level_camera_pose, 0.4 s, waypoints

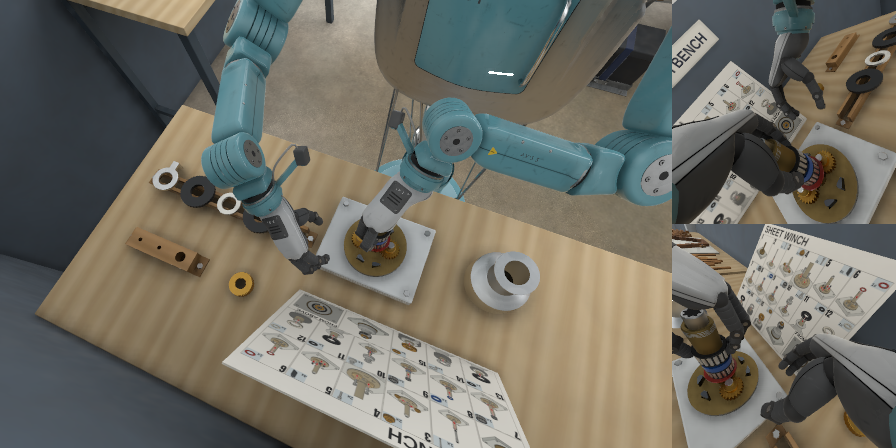R -54 602 201, 44 87 22, 10 20 -98, 55, tips 15 12 125, 22 82 126, 5 82 126. L 55 577 216, -1 100 1, 68 0 74, 37, tips 15 -20 124, 22 -72 125, 4 -72 125. Base. Camera 725, -3 93 36, 100 4 0
R487650300544587522510520402055t500500500i500500500m500500500 L514644304499600501568500574037t500500500i500500500m500500500 B500500500

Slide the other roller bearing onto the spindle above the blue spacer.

R487650300543587522510519402055t500499500 L514645304499600501568500574036t500501500
